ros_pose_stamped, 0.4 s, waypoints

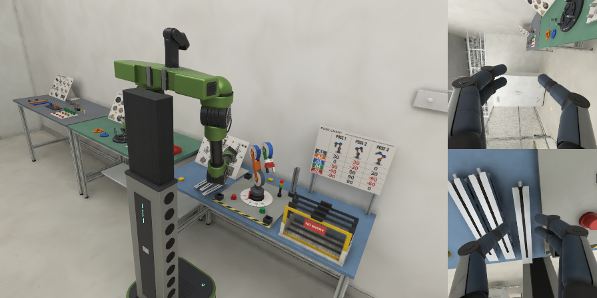R 492 24 861, -1 0 -100, -9 -100 0, 39, tips 0 -29 145, 12 27 146, -12 27 146. L 180 661 1175, 22 97 -7, -2 -7 -100, 49, tips 0 34 146, 12 -33 146, -12 -32 146. Base. Camera -854 -927 1842, 75 52 -41, 59 -80 6
right_pose: {position: {x: 0.4924, y: 0.0242, z: 0.8612}, orientation: {x: 0.999, y: -0.045, z: -0.003, w: 0.002}}
right_gripper: {position: 0.0386}
right_thumb: {thumb_x: 0.0000, thumb_y: -0.0286, thumb_z: 0.1454}
right_index: {index_x: 0.0115, index_y: 0.0273, index_z: 0.1465}
right_middle: {middle_x: -0.0115, middle_y: 0.0269, middle_z: 0.1465}
left_pose: {position: {x: 0.1805, y: 0.6608, z: 1.1752}, orientation: {x: -0.728, y: 0.082, z: -0.075, w: 0.677}}
left_gripper: {position: 0.0494}
left_thumb: {thumb_x: 0.0000, thumb_y: 0.0340, thumb_z: 0.1458}
left_index: {index_x: 0.0115, index_y: -0.0325, index_z: 0.1464}
left_middle: {middle_x: -0.0115, middle_y: -0.0325, middle_z: 0.1464}
base: {forward: 0.0000, left: 0.0000, turn_left: 0.000}

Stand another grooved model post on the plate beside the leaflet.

right_pose: {position: {x: 0.4944, y: 0.0222, z: 0.8030}, orientation: {x: 0.999, y: -0.045, z: 0.000, w: 0.002}}
right_thumb: {thumb_x: 0.0000, thumb_y: -0.0288, thumb_z: 0.1455}
right_index: {index_x: 0.0115, index_y: 0.0273, index_z: 0.1461}
right_middle: {middle_x: -0.0115, middle_y: 0.0272, middle_z: 0.1465}
left_pose: {position: {x: 0.1804, y: 0.6608, z: 1.1753}, orientation: {x: -0.728, y: 0.082, z: -0.075, w: 0.677}}
left_gripper: {position: 0.0492}
left_thumb: {thumb_x: 0.0000, thumb_y: 0.0338, thumb_z: 0.1454}
left_index: {index_x: 0.0115, index_y: -0.0328, index_z: 0.1464}
left_middle: {middle_x: -0.0115, middle_y: -0.0328, middle_z: 0.1465}
base: {forward: 0.0000, left: -0.0001, turn_left: 0.000}
